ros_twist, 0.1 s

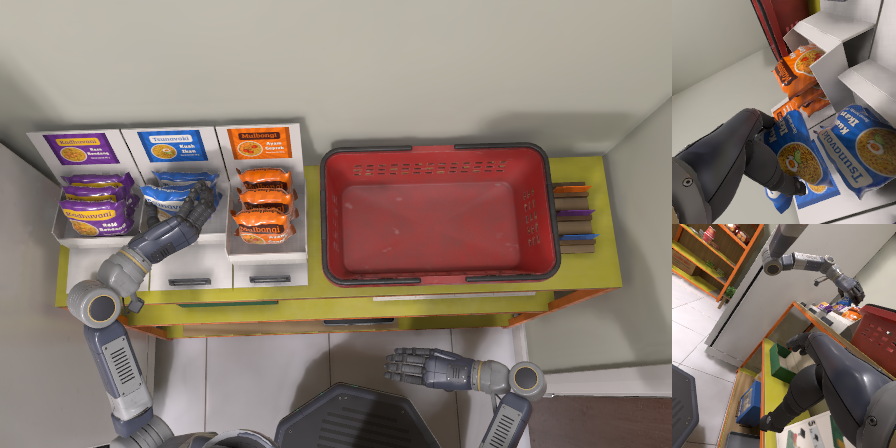R 287 -47 727, -3 50 -87, -7 86 50, 96, tips 15 -18 120, 21 112 121, 4 112 122, -13 112 119, -28 110 98. L 491 445 1021, 94 23 -26, -25 97 -5, 84, tips 16 7 124, 21 -96 127, 4 -88 125, -13 -90 122, -28 -91 109. Base. Camera 221 106 2061, 26 5 -96, 21 -98 0

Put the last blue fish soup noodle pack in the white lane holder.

right_twist: {linear: {x: 0.000, y: 0.000, z: 0.000}, angular: {x: 0.00, y: 0.00, z: 0.00}}
right_gripper: {position: 0.096}
right_thumb: {thumb_x: 0.000, thumb_y: 0.000, thumb_z: 0.000}
right_index: {index_x: 0.000, index_y: 0.000, index_z: 0.000}
right_middle: {middle_x: 0.000, middle_y: 0.000, middle_z: 0.000}
right_ring: {ring_x: 0.000, ring_y: 0.000, ring_z: 0.000}
right_little: {little_x: 0.000, little_y: 0.000, little_z: 0.000}
left_twist: {linear: {x: 0.000, y: 0.029, z: -0.160}, angular: {x: 0.00, y: 0.00, z: 0.00}}
left_gripper: {position: 0.081}
left_thumb: {thumb_x: 0.000, thumb_y: 0.000, thumb_z: 0.000}
left_index: {index_x: 0.000, index_y: 0.000, index_z: 0.000}
left_middle: {middle_x: 0.000, middle_y: 0.000, middle_z: 0.000}
left_ring: {ring_x: 0.000, ring_y: 0.000, ring_z: 0.000}
left_little: {little_x: 0.000, little_y: 0.000, little_z: 0.000}
cmd_vel: {linear: {x: 0.000, y: 0.000}, angular: {z: 0.00}}
